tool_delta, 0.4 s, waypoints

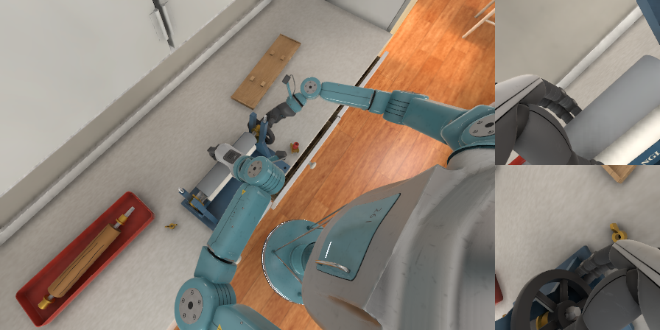R 49 717 398, -61 0 -79, -37 88 29, 84, tips 15 -3 125, 21 96 126, 4 97 126. L -55 652 254, -13 98 11, 77 17 -62, 61, tips 15 -8 124, 21 -85 126, 4 -85 126. Base. Camera 801, 1 93 35, 100 -1 0

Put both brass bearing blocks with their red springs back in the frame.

R500500473500500499499t500500500i500500500m500500500 L501501484500500499499t500500500i500500500m500500500 B500500500
